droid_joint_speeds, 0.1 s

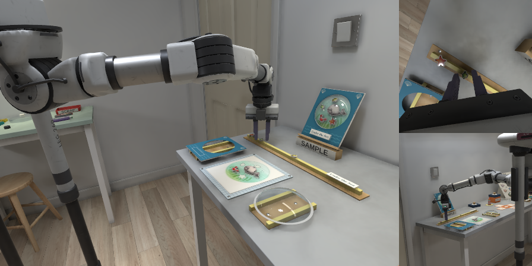R joints 4 94 -106 69 -80 77 -6, 793 303 33, 0 0 -100, 93 -37 0, 29. Torso joints 655. Base. Camera 564 -495 357, 0 94 -34, 100 -3 -8

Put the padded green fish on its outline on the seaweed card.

[0.01, -0.01, -0.01, 0.02, -0.01, -0.01, 0.01, 0.74, 0.000, 0.000, 0.000, 0.00]
